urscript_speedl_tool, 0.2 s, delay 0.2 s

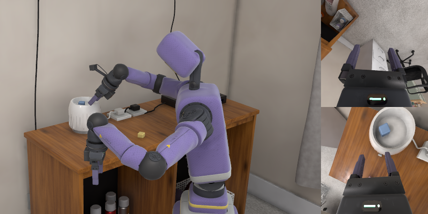R -243 653 1842, -61 76 21, 32 0 95, 48. L -167 728 1343, 0 100 0, -5 0 -100, 68. Camera 814, 2 34 94, 100 -4 0

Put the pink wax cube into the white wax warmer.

speedl(in_tool([-0.097, -0.022, -0.024, -0.46, -0.01, 0.51]), a=5) # right
rq_move(74) # right
speedl(in_tool([-0.001, 0.001, 0.001, 0.00, 0.00, 0.00]), a=5) # left
rq_move(0) # left
